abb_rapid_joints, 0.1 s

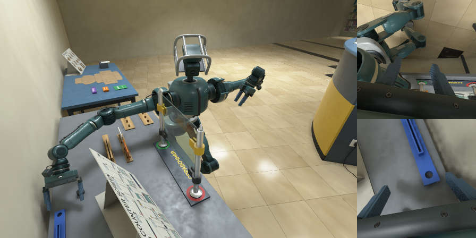R joints 123 94 -125 47 122 -57 129, 380 -783 41, 67 -6 -74, -10 -99 -2, 110. L joints 129 82 -92 130 141 -99 -50, 237 243 211, -16 -40 -90, 94 -35 -1, 56. Torso joints 234. Base. Camera 996 -573 721, -76 39 -52, 45 89 0
T_ROB_R: MoveAbsJ [122.6,94.4,-125.4,46.9,122.5,-56.9,128.9], vmax, fine, tool0;
T_ROB_R: g_MoveTo 110.0;
T_ROB_L: MoveAbsJ [129.4,82.4,-91.8,130.0,141.2,-99.2,-49.9], vmax, fine, tool0;
T_ROB_L: g_MoveTo 56.2;
Set_torso [234.0];
Set_base [0.0,0.0,0.0];

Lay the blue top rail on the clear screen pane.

T_ROB_R: MoveAbsJ [118.4,89.4,-132.8,42.1,136.1,-52.9,123.5], vmax, fine, tool0;
Set_base [-0.1,0.1,0.0];
